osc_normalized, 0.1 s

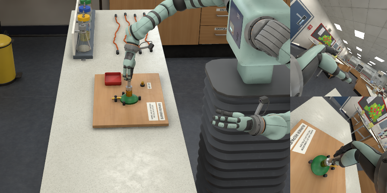R 466 -191 132, 0 -2 -100, 44 90 -1, 5, tips 15 32 105, 20 49 105, 4 49 106. L 233 485 357, 92 -37 11, -32 -90 -30, 81, tips 13 10 103, 18 -89 104, 3 -89 105. Base. Camera 556 1698 1145, -7 -86 -51, -100 8 1

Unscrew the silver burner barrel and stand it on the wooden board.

[0.002, -0.001, 0.001, 0.004, 0.001, 0.330, 1.00, 0.000, 0.000, 0.000, 0.000, 0.000, 0.000, 0.000, 0.000, 0.000, 0.000, 0.000, 0.000, 0.000, 0.000, 0.000, -1.00, 0.000, 0.000, 0.000, 0.000, 0.000, 0.000, 0.000, 0.000, 0.000, 0.000, 0.000, 0.000]
